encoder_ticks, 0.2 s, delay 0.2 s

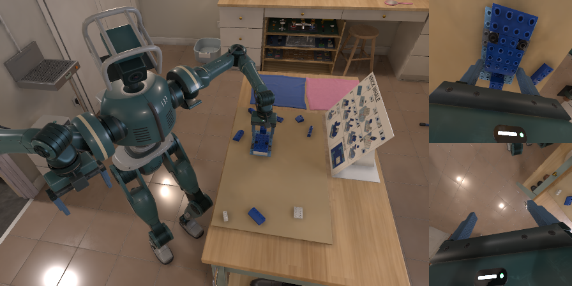R joints -5 127 34 101 -47 105 -150, 339 -340 378, 0 0 -100, 0 100 0, 110. L joints 75 97 -85 122 -94 80 -29, 309 430 55, 1 0 -100, -81 -58 -1, 73. Torso joints 391. Base. Camera 913 -364 1008, -54 45 -71, 68 74 -5
1990,3488,2436,3202,1509,3237,343,110,2903,3153,1079,3440,978,2963,1720,73,391,0,0,2048

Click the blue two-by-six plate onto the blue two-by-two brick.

1990,3488,2436,3202,1509,3237,343,110,2922,3206,1120,3422,1021,3010,1772,73,391,0,0,2048
